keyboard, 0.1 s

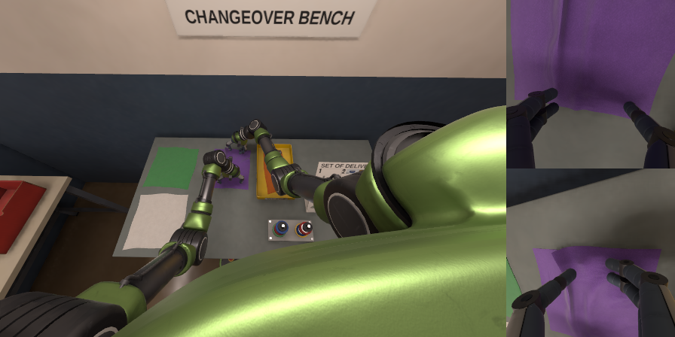R -106 848 574, -28 96 1, 96 28 -4, 42, tips 0 -29 145, 12 29 146, -12 31 146. L -124 851 371, -13 99 0, 99 13 -1, 94, tips 0 57 146, 12 -55 147, -12 -54 146. Base. Head -22 62. Camera 888, 0 88 47, 100 0 0

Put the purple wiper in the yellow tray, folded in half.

R> a7 f2 w1 x5 L> a2 l1 x21 thumb 0 -4 0 index 0 4 0 middle 0 4 0
